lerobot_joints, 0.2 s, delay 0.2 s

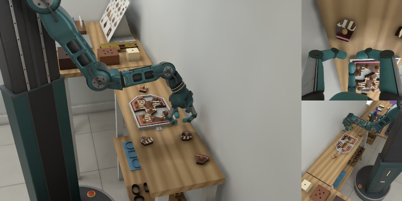R joints -59 20 77 -22 -63 -145, 354 388 44, -1 0 -100, -88 -47 1, 27, tips 0 -22 136, 19 11 136, -19 11 136. Torso joints 812. Base. Camera 1023 -498 856, -58 61 -54, 71 70 3
{"j1.pos": -59.0, "j2.pos": 20.1, "j3.pos": 76.9, "j4.pos": -21.6, "j5.pos": -63.3, "j6.pos": -145.0, "grip.pos": 19, "thumb_x.pos": 0.0, "thumb_y.pos": -22.2, "thumb_z.pos": 136.1, "index_x.pos": 18.7, "index_y.pos": 10.8, "index_z.pos": 135.9, "middle_x.pos": -19.2, "middle_y.pos": 11.1, "middle_z.pos": 136.4, "t1.pos": 812.4, "forward.pos": 0.0, "left.pos": 0.0, "turn_left.pos": 0.0}

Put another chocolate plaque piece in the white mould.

{"j1.pos": -51.0, "j2.pos": 23.2, "j3.pos": 69.3, "j4.pos": -15.4, "j5.pos": -55.4, "j6.pos": -155.2, "grip.pos": 19, "thumb_x.pos": 0.0, "thumb_y.pos": -21.7, "thumb_z.pos": 136.1, "index_x.pos": 18.2, "index_y.pos": 10.8, "index_z.pos": 135.5, "middle_x.pos": -19.2, "middle_y.pos": 11.0, "middle_z.pos": 136.2, "t1.pos": 812.4, "forward.pos": 0.0, "left.pos": 0.0, "turn_left.pos": 0.0}
